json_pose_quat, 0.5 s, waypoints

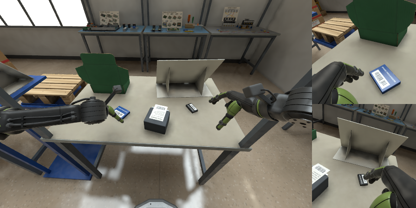R 396 -224 236, 16 37 -91, 98 -14 11, 96, tips 15 -12 123, 24 105 124, 6 106 125, -10 40 66, -21 39 60. L 482 205 129, 32 -26 -91, -64 -76 -1, 96, tips 15 12 123, 21 -106 124, 4 -106 126, -12 -107 122, -28 -102 104. Base. Head 0 43. Camera 104 -1 553, 73 0 -68, 0 -100 0
{"right": {"position": [0.396, -0.224, 0.236], "rotation": [0.089, -0.732, -0.649, -0.187], "gripper": 0.096, "thumb": [0.015, -0.012, 0.123], "index": [0.024, 0.105, 0.124], "middle": [0.006, 0.106, 0.125], "ring": [-0.010, 0.040, 0.066], "little": [-0.021, 0.039, 0.060]}, "left": {"position": [0.482, 0.205, 0.129], "rotation": [0.068, 0.918, -0.336, 0.200], "gripper": 0.096, "thumb": [0.015, 0.012, 0.123], "index": [0.021, -0.106, 0.124], "middle": [0.004, -0.106, 0.126], "ring": [-0.012, -0.107, 0.122], "little": [-0.028, -0.102, 0.104]}, "base": [0.000, 0.000, 0.000], "head": [-0.001, 0.750]}

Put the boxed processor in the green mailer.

{"right": {"position": [0.396, -0.223, 0.236], "rotation": [0.089, -0.732, -0.649, -0.188], "ring": [-0.010, 0.041, 0.065]}, "left": {"position": [0.487, 0.202, 0.113], "rotation": [0.062, 0.937, -0.281, 0.200], "thumb": [0.016, 0.013, 0.123], "ring": [-0.012, -0.106, 0.121], "little": [-0.029, -0.105, 0.102]}, "head": [0.000, 0.749]}
